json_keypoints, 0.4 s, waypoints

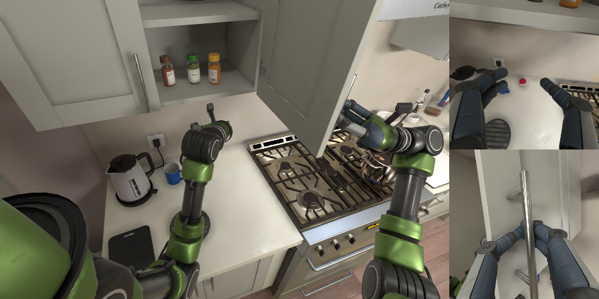R 620 10 651, 3 94 34, 100 -3 0, 0, tips 0 -5 144, 12 3 146, -12 3 146. L 635 360 478, 63 66 -42, 72 -69 0, 53, tips 0 35 145, 12 -35 147, -12 -35 147. Camera 112 38 914, 67 33 -67, 44 -90 0
{"right": {"points": [616.0, -102.5, 610.5, 609.8, 10.6, 651.5, 629.8, 9.9, 651.4], "thumb": [0.0, -5.2, 144.1], "index": [11.5, 2.8, 146.1], "middle": [-11.5, 2.8, 146.1]}, "left": {"points": [559.8, 281.5, 527.8, 661.5, 335.2, 477.6, 608.6, 385.7, 477.7], "thumb": [0.0, 35.4, 145.1], "index": [11.5, -34.7, 146.8], "middle": [-11.5, -35.0, 146.8]}}

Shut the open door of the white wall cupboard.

{"right": {"points": [617.0, -103.1, 610.2, 609.9, 9.9, 651.3, 630.2, 9.3, 651.3], "thumb": [0.0, -4.4, 143.8], "index": [11.5, 1.2, 145.4], "middle": [-11.5, 3.1, 146.2]}, "left": {"points": [505.6, 337.6, 418.2, 613.8, 376.8, 367.8, 567.5, 434.4, 367.5], "thumb": [0.0, 35.6, 145.1], "index": [11.5, -35.4, 146.9], "middle": [-11.5, -35.3, 146.8]}}
